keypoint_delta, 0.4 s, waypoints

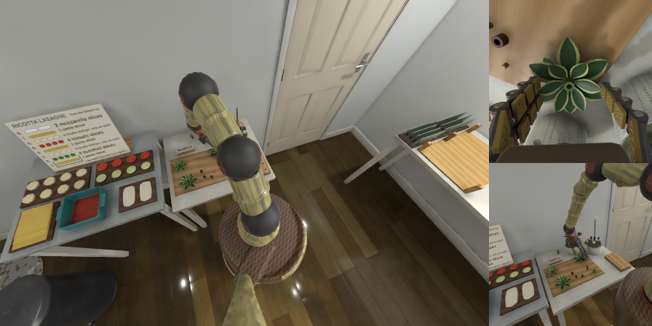R -188 904 650, 27 96 9, -72 14 68, 86. Base. Camera 959, 0 86 51, 100 0 0

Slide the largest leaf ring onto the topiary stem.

R542388462471505469536493507 B500500500
